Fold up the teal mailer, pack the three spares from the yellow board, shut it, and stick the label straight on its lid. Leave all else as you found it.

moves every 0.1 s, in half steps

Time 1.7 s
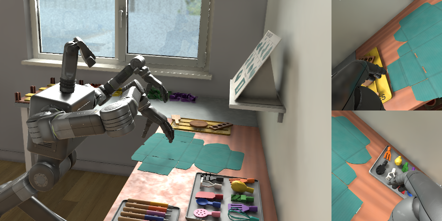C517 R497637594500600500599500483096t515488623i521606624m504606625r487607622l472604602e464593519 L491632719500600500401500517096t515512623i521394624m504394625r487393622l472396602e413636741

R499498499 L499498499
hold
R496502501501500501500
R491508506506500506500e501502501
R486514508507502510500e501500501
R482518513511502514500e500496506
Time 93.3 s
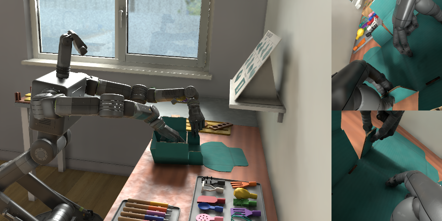C517 R515677655503599511600497497096t514491624i523601625m508609624r490540566l479539560e450603586 L545666680514599494493507600000t515461624i524449625m506447625r490460564l479461558e468630730

Rm498496502 Li495516493r500500497
Rt502505502m498495502 Lr500500497l501500497
Rm498493502 Li499517493
Rm498492503 L500502500i495516493r500500497l500500498
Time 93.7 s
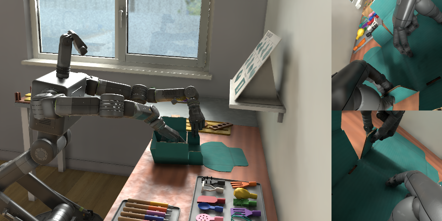C517 R515677655503599511600497497096t514491624i523601625m507608624r490540566l479539560e450603586 L546666680514599494493507599000t516460624i525449626m507447624r491460561l480461555e468629729

Rm498491503 L497502500500500497500l500500498
Rt502506502m498490503 L492498500501502487500e490524544
Rm498489503 L480496500503502475500i492514494r499499498l500499498
Rt502507502m497488503 L473494498504504467500
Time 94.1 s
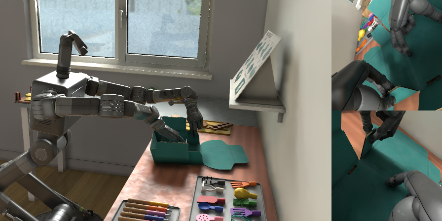C517 R515677655504599511600496497096t515490624i523601625m507607625r490540566l479539560e450603586 L545666680523597495494507600000t517461624i528450625m507448624r491460559l479460553e467634736

Rm497487503 L469494497504504465500
Rm497486502 L467496496504506465500i492514493r500499499l500499499
Rt503508502m498485502 L465498496504506465500
Rt503509502m498484502 L460498497504508473500
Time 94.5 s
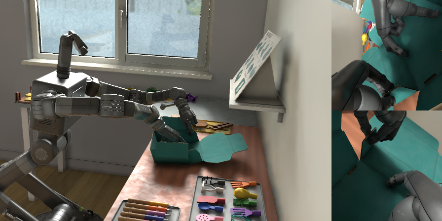C517 R515677655504599511600496497096t515490624i523601625m507606625r490540566l479539560e450603586 L540664680548588497498505600000t516461624i527450625m507448624r490459557l478459552e461641749

Rm498484502 L453500498506508480500m498511494r500499499l500499499
Rt503511502m498483502 L452504500506508492500
Rm498482502 L452506500506506500500
Rt503512502m498481502 L465508498t505470486i492516493m498510495r500499499
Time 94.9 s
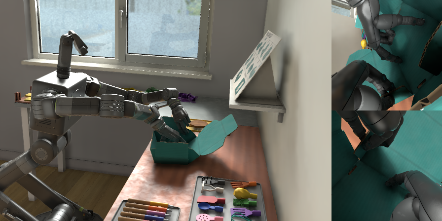C517 R515677655504599511600496498096t515489623i523601625m507606624r490540566l479539560e450603586 L533663680553584497502502600000t514461624i527450625m507449623r490458556l478458551e458644756

Rt503513503m497480502
Rm497479502 L492506497503502503500
Rt503514503m497478502 L494504497t508470485i496517491m500509495
Rt503515503m498477502
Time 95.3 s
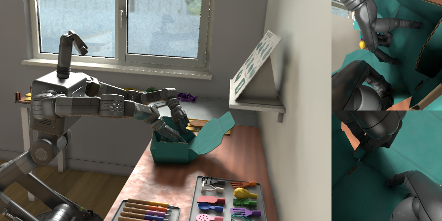C517 R515677655504599511600496498096t515489623i523601625m506606625r490540566l479539560e450603586 L532663680553585498502501600000t513461624i523449626m504448624r490457556l478458551e457644756

hold
Rt503515503m498476501 L486508497501502507500
Rt503515503m498478501 L473516498503502514500
L465524498504500521500
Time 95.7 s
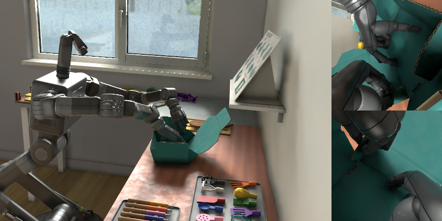C517 R515677655504599511600497498092t516492624i523601625m506597625r490540566l479539560e450603586 L529664680550587498503501600000t513461624i524449625m504448623r490457556l478458551e457644756

Rt502514503m498483502 L462530498507500524500
Rm499486502 L465536498508498526500
Rm499489502 L467542498507498527500t510470485i495518492m501509497
Rm499490502 L477538500506500523500
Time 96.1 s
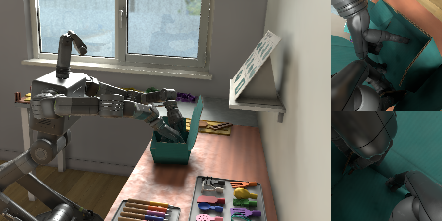C517 R515677655504599511600497497089t516495625i523601625m506595625r490540566l479539560e450603586 L523669680537593501502498600000t513460624i523448626m505448623r490457556l478458551e457645756

Rt501511502m499491502 L489526500
Rt501510502m499492502
Rm499493503
Rt501509502m499494503
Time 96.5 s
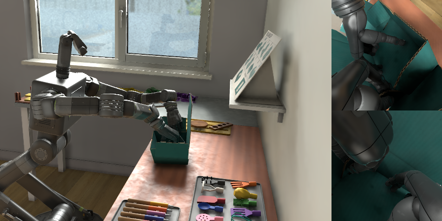C517 R515677655504599511600496497088t516495625i523601625m505596626r490540566l479539560e450603586 L522670680534594502502497600000t514460624i523448626m506448624r490457556l478458551e457645755

R492530497t501506501i500502500m500497503
R493504496t501504501i500503500m500500503e500492503
R493470496t501502500m500502502
R497432497t500499500m499502501
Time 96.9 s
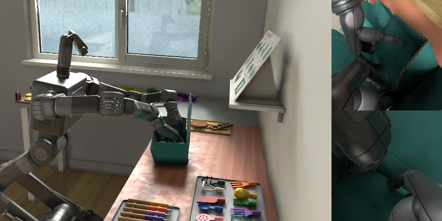C517 R514674655502599510600499497086t516499626i523603625m506597628r490540566l479539560e450601586 L522671680534594502502497600000t515460624i523448626m506448624r490457556l478458551e458645755

R497398497t499493498m500505499
R490386484504502499500t499492498m501506498e475440477
R482392465507504493500t499493498e462442453
R472412432514508486500m500503498e444464415
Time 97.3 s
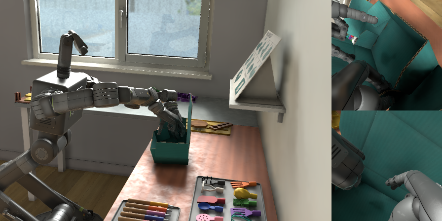C517 R512653651505599514600496495096t515491624i523603625m506603626r490540566l479539560e445590581 L522670680534594502502497600000t515460624i523448626m506448624r490457556l478458551e457645755

R462440405520508483500e430490389
R458452389523510480500m500501499e414506376
R457458388524508479500e402516381
R457468388526508478500 Lt508471486i496520491
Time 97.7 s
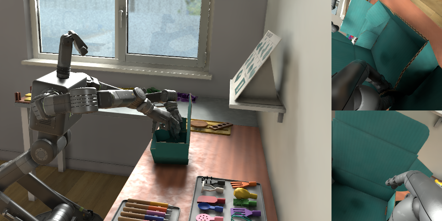C517 R505643630520594528598483487096t515489623i523603625m506604625r490540566l479539560e429590558 L522671680534594502502497600000t515460624i523448626m506448624r490457556l478458551e457645755

R458478387527504476500
R461502384530498470500 L499508501
R465526385531492466500
R472548401531490466500
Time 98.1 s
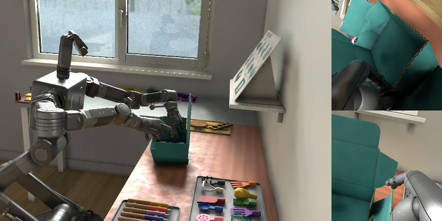C517 R499643611535583544594469484096t515489623i523603625m506604625r490540566l479539560e404604538 L522671680534594502502497600000t515460624i523448626m506448624r490457556l478458551e458645755

R479556422527490468500
R488566453520492475500
R493568484511492483500
R499566504509494489500e499558504
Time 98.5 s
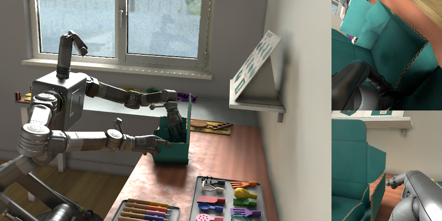C517 R497655601545568558588455484096t515489623i523603625m506604625r490540566l479539560e390619533 L522671680534594502502497600000t515460624i523448626m506448624r490457556l478458551e458645755

R500546508504496493500
R500522506
hold
Li495520490m499508496
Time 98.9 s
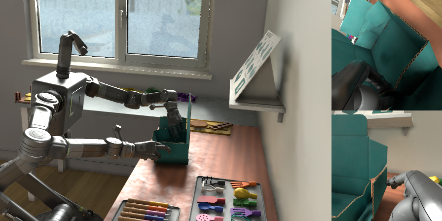C517 R497661602546566560587453485096t515489623i523603625m506604625r490540566l479539560e391625534 L522671680534594502502497600000t515460624i523448626m506448624r490457556l478458551e457645755

hold
hold
hold
R499498504 Lt508470485i494518491m500507497
R500498506
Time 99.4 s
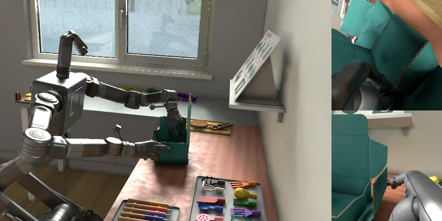C517 R497661602546566560587453485096t515489623i523603625m506604625r490540566l479539560e391625534 L522671680534594502502497600000t515460624i524449626m506448624r490457556l478458551e457645755

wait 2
R499498501 Li495520490
hold
R497498508
R496498521500502500500 L500508503
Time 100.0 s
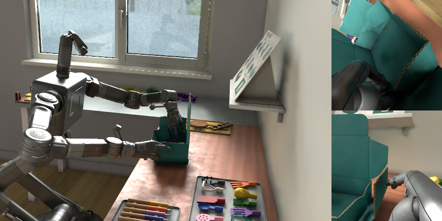C517 R497661602546566560587453485096t515489623i523603625m506604625r490540566l479539560e391625534 L522671680534594502502497600000t515460624i523448626m506448624r490457556l478458551e457645755

R497496534 L500510503
R498494544
R501492547 L501512504
R501490547
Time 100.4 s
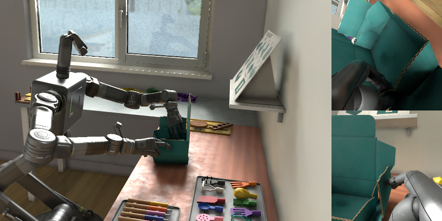C517 R497660610547566559587453484096t515489623i523603625m506604625r490540566l479539560e395626535 L522671680534594502502497600000t515460624i523448626m506448624r490457556l478458551e458645755

R503490548497502500500 L504512504
R503492551490506501500i501502499e545492514
R503496554483508503500e555486519
R503500554476512504500i501503499
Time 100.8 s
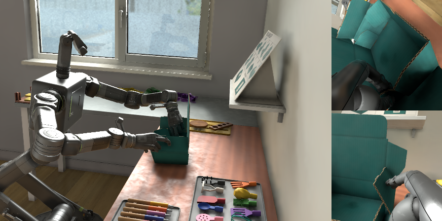C517 R497659619548569554587453483096t515489623i523602626m506604625r490540566l479539560e403625538 L522671680534594502502497600000t515460624i523448626m506448624r490457556l478458551e458645755

R500504551473514507500
R500504548472514506500
R501504538476512504500i501503499
R500502523486508503500
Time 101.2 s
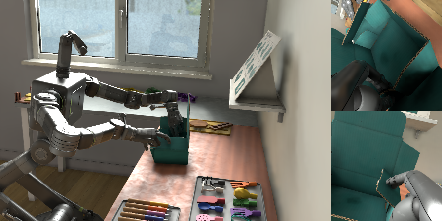C517 R497660627550579537587453484096t515489623i524605624m506604625r490540566l479539560e416623544 L522671680534594502502497600000t515460624i523448626m506448624r490457556l478458551e458645755

hold
hold
R500500500i500499500
hold
